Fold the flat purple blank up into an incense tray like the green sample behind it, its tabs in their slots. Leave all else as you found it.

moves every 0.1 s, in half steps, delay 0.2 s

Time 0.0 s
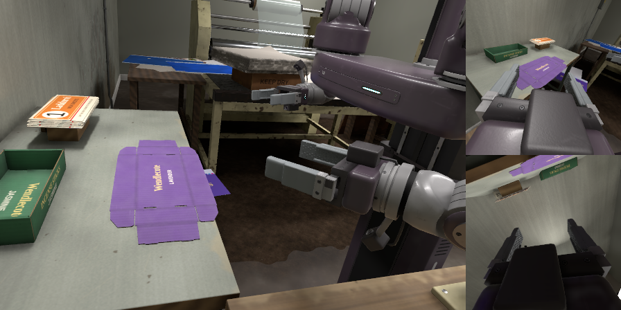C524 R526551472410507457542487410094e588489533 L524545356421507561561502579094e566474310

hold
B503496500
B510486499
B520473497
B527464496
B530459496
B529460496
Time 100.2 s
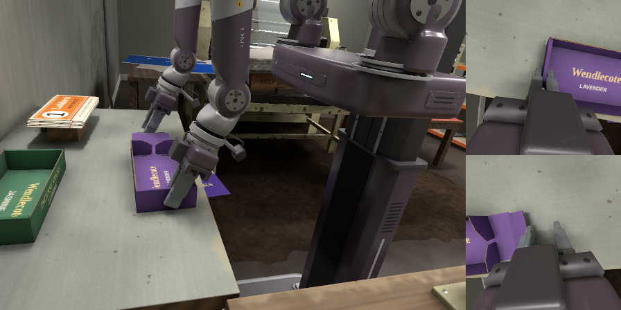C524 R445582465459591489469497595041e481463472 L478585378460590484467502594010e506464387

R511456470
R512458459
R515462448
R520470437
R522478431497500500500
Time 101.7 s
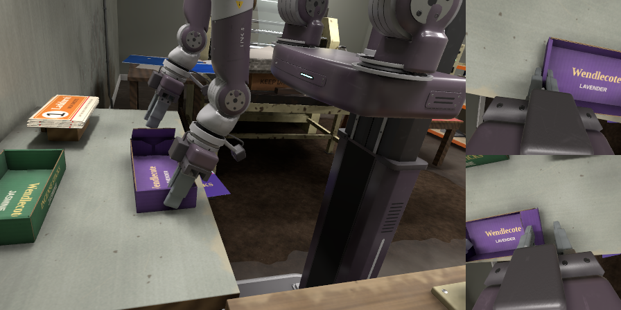C524 R453567439460591487469500595042e493449454 L478585378460590484467502594010e506464387

hold
hold
R498500499
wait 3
R500510490
R499518479500498500500
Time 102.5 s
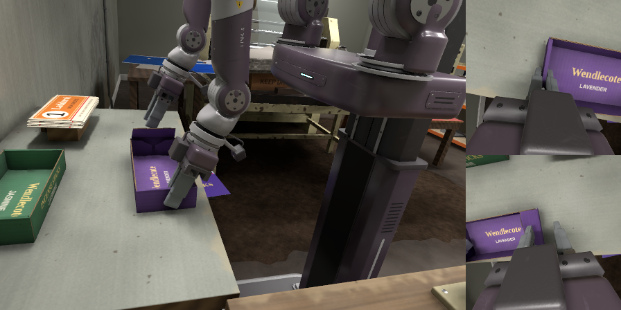C524 R453567439460591487469500595042e493449454 L478585378460590484467502594010e506464387

R503524477
R506526482
R512528484
R516530487500500500497
R516530492500500500500
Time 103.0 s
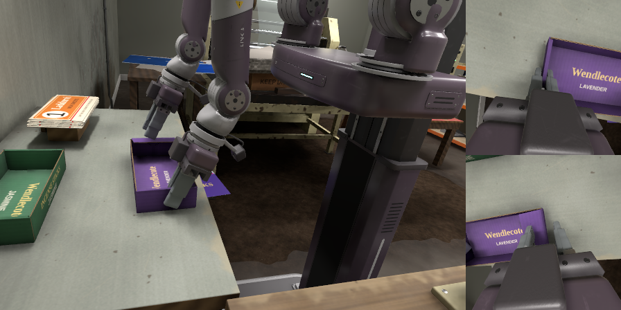C524 R453573435460591487468500595041e492453450 L478585378460590484467502594010e506464387

R517528498
R516528502
R514528508500500500493
R509524507
R511530509501500498497
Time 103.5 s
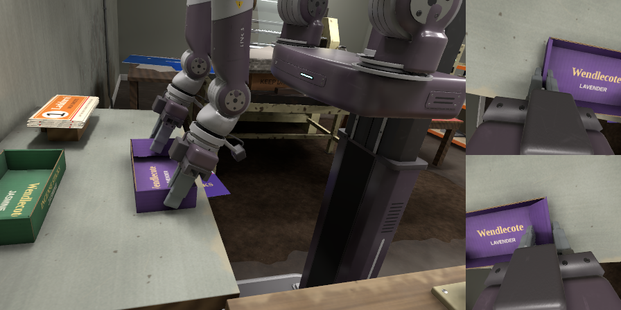C524 R457581433460591487468500595031e491460447 L478585378460590484467502594010e506464387

R509532517504500498500
R506532525508500499490
R507532523507500498490
R510532513501500496491
R501522506500502497487
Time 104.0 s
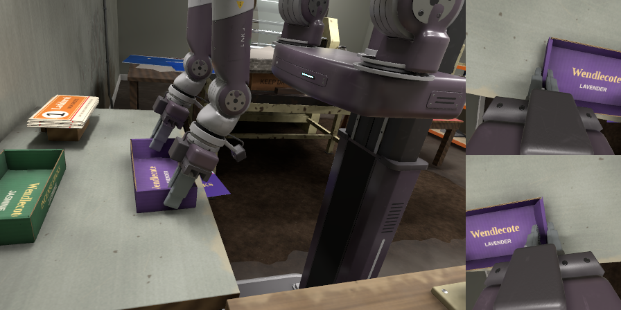C524 R457582436458590490468495594019e491461447 L478585378460590484467502594010e506464387

hold
hold
R500520503504500501500
hold
hold
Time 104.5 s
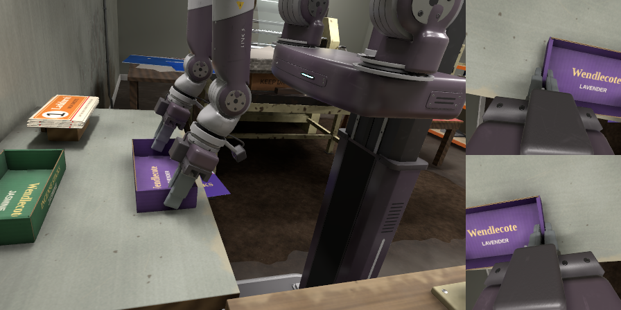C524 R458583437459591489468497595011e490462447 L478585378460590484467502595010e506464387

R500524503
R500528503
R500530503
R500532503
R500532503
R500534503
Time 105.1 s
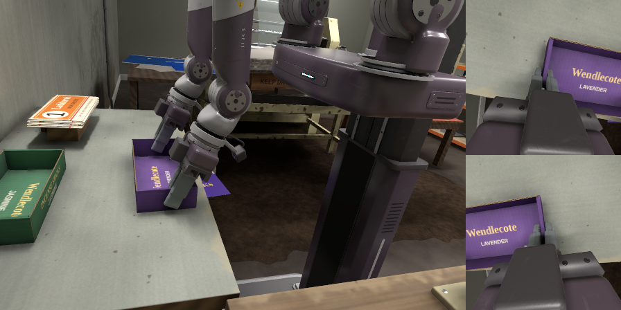C524 R458583437459590489467497594011e490463447 L478585378460590484467502595010e506464387

hold
hold
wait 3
R500522503
R502512501502500497510
R503508500498500496505
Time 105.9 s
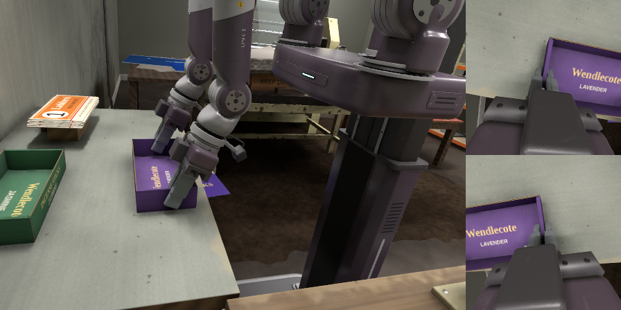C524 R458584437458590489468497595011e490464447 L478585378460590484467502595010e506464387

R502502494495500496510
R502488491496500499500
R505484491
R502488494
hold
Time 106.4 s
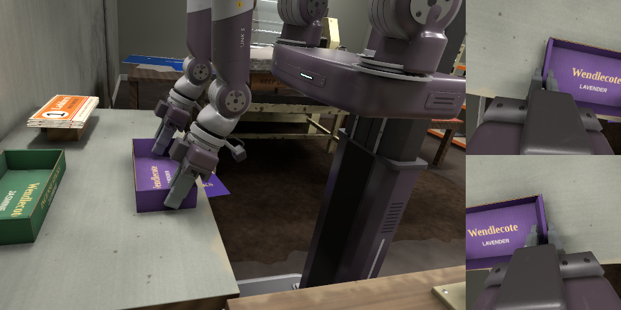C524 R458584436460591487468499595021e490463448 L478585378460590484467502595010e506464387

hold
hold
hold
R502510501500500500497
R502520501
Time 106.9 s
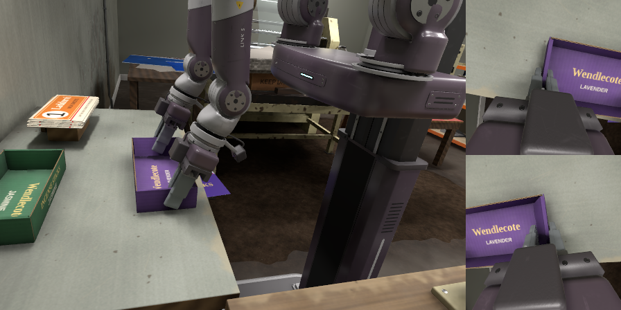C524 R458582435460591486467500595025e491462447 L478585378460590484467502594010e506464387

R500514503506500502500
R499506504513500503497
R498502509510500503500
R498500509
hold
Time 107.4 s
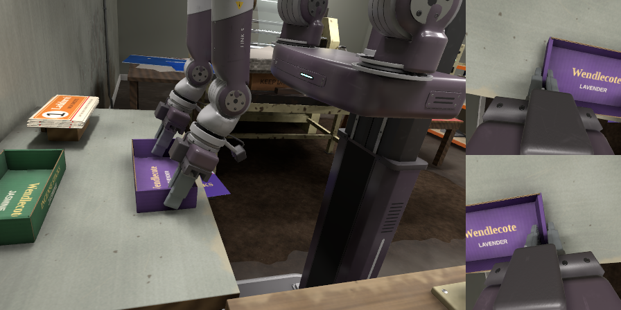C524 R458585436459591491468495595020e490464446 L478585378460590484467502594010e506464387

hold
R500500503500500500488
hold
hold
hold
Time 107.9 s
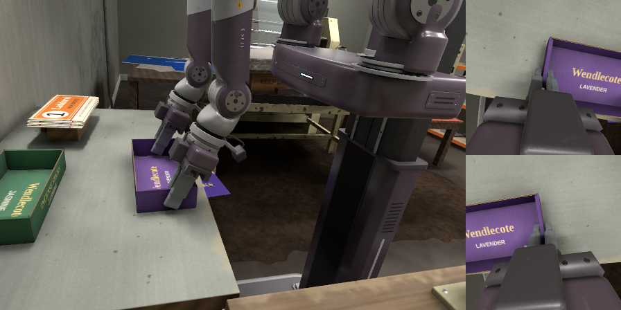C524 R457585437458590492468494594011e490464446 L478585378460590484467502594010e506464387

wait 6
R502506501
R502514501
R502518501
R502522501503500500497 L502508501
R502526501
R502526501
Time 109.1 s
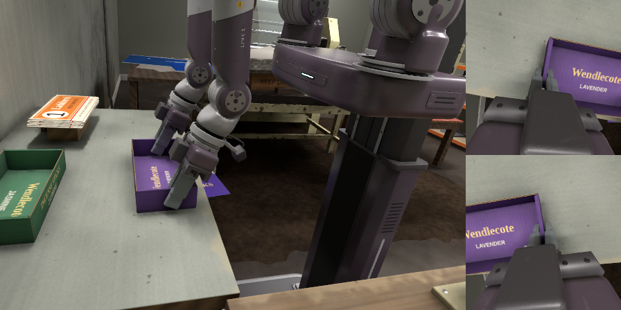C524 R457585437458590492468494595012e490465446 L478585378460590484467502594010e506464387

R502524501
hold
hold
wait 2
R503512500500498497511 L502502501498498499512
R502500497497498498521 L502496501498498499522
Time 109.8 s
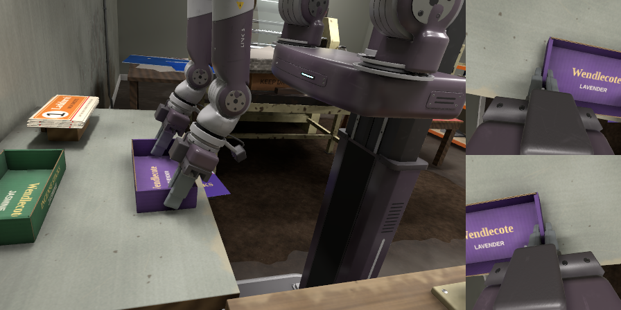C524 R457586437458590491468494595011e489466446 L478585378460590484467502594010e506464387

R502488497497500498500 L499484502500500500500
R500474497497500498508 L499470502502500501507
R497454498496500499500 L498460499504500501500
R497444498496500499504 L496456499504500501504
R492446497 L493456499
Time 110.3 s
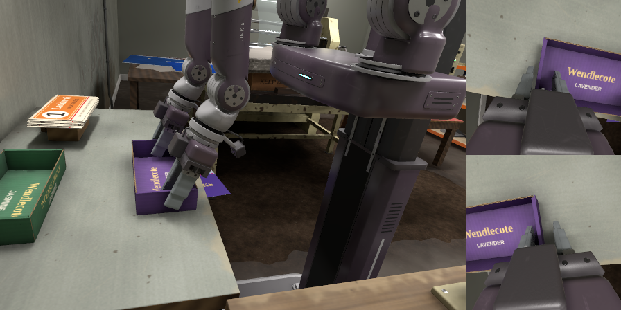C524 R457584436460591488468498595040e490463448 L478582378461591484467502594040e507461388

R489458494 L490462497
R492478497 L494478498
R498492499 L497492500
hold
hold
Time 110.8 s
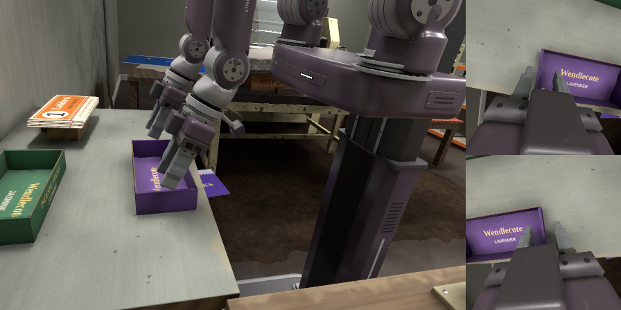C524 R455572435460591486468500595044e493452450 L476572377460591486467500594044e510451386

hold
hold
R510496485500484503476 L503500500
R516490470501468506460
R520488465501464506460
R520488465501464506460
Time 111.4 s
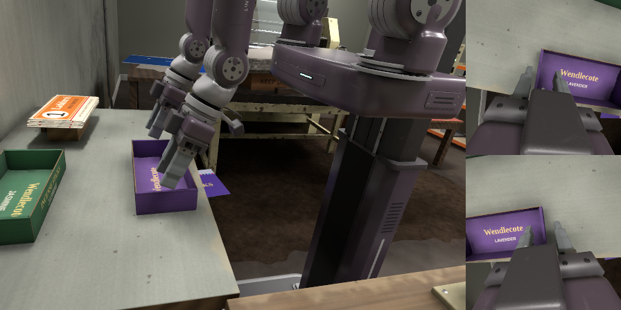C524 R456572434460590485463500593044e494452450 L476572377460591486467500594044e510451386

R520490465501462506500
R519490464499462504468
R517492465499462504500
R517494465499464504500
R517500465502464504500
